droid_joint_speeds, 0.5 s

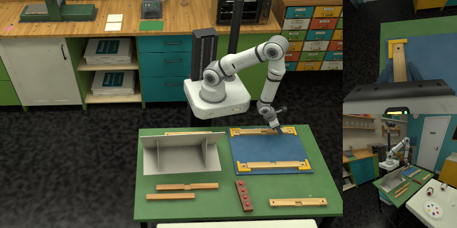R joints -43 42 141 148 38 -3, 311 338 45, 12 56 -82, 98 -21 0, 48. Torso joints 610. Base. Camera 1459 -579 1470, -70 16 -70, 23 97 -1

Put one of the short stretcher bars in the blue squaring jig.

[0.45, -0.15, -0.20, -0.77, -0.18, 0.41, 0.56, 0.000, 0.000, 0.000, 0.000]
